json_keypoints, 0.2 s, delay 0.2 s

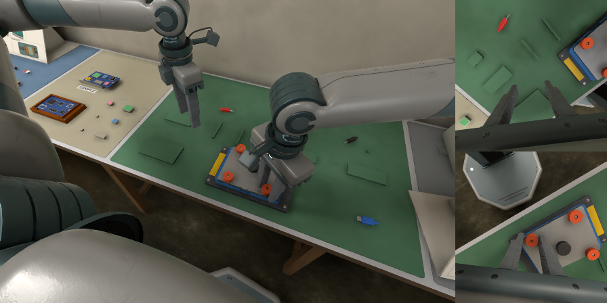R 377 70 55, 0 0 -100, 52 86 0, 33. L 458 348 104, 0 0 -100, -45 -89 0, 60. Base. Camera 120 39 512, 54 30 -79, 48 -88 0
{"right": {"points": [377.2, 69.1, 175.0, 363.2, 46.8, 54.9, 391.0, 92.5, 55.1]}, "left": {"points": [458.5, 348.0, 223.7, 440.4, 312.1, 103.8, 476.6, 383.7, 103.7]}, "base": [0.0, 0.0, 0.000]}

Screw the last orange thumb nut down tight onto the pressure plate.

{"right": {"points": [376.1, 69.6, 175.1, 389.6, 46.9, 55.1, 363.2, 93.4, 55.2]}, "left": {"points": [458.5, 348.1, 223.7, 440.4, 312.1, 103.7, 476.7, 383.8, 103.6]}}
